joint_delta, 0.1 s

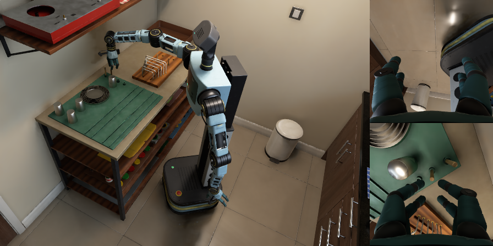R joints 89 57 -102 44 -81 81 -119, 529 -551 962, 0 0 -100, 27 -96 0, 24, tips 18 -20 131, 19 20 131, -19 20 131, -19 -20 131. L joints -12 32 -77 42 -121 16 -22, -63 328 481, -31 -5 -95, 70 -68 -19, 112, tips 19 66 131, 19 -66 131, -19 -66 131, -19 66 131. Torso joints 747. Base. Camera 504 1139 2128, -22 -66 -72, -97 22 10

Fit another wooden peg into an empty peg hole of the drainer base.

R486497500493504488495500i500501500m500501500r500500500 L500500500500499500501500 B500500500
